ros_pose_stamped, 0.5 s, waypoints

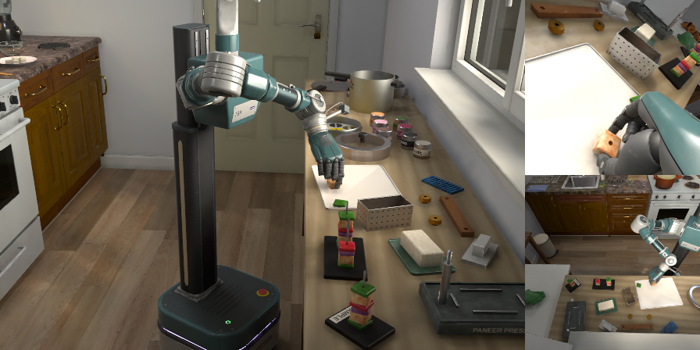R 502 -108 883, 6 9 -99, 82 -57 0, 15, tips 15 26 124, 15 68 126, 6 44 75, -10 40 66, -22 40 59. Base. Camera 1142 -1424 1500, -51 77 -38, 83 56 1
pose: {position: {x: 0.5020, y: -0.1084, z: 0.8832}, orientation: {x: -0.885, y: -0.463, z: -0.046, w: 0.026}}
gripper: {position: 0.0153}
thumb: {thumb_x: 0.0149, thumb_y: 0.0256, thumb_z: 0.1242}
index: {index_x: 0.0149, index_y: 0.0680, index_z: 0.1255}
middle: {middle_x: 0.0063, middle_y: 0.0439, middle_z: 0.0745}
ring: {ring_x: -0.0097, ring_y: 0.0402, ring_z: 0.0663}
little: {little_x: -0.0217, little_y: 0.0395, little_z: 0.0593}
base: {forward: 0.0000, left: 0.0000, turn_left: 0.000}

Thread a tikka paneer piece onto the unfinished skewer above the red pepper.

pose: {position: {x: 0.5020, y: -0.1084, z: 0.8832}, orientation: {x: -0.888, y: -0.457, z: -0.046, w: 0.028}}
gripper: {position: 0.0003}
thumb: {thumb_x: 0.0160, thumb_y: 0.0348, thumb_z: 0.1224}
index: {index_x: 0.0164, index_y: 0.0576, index_z: 0.1233}
middle: {middle_x: 0.0063, middle_y: 0.0439, middle_z: 0.0715}
ring: {ring_x: -0.0097, ring_y: 0.0402, ring_z: 0.0633}
little: {little_x: -0.0207, little_y: 0.0395, little_z: 0.0573}
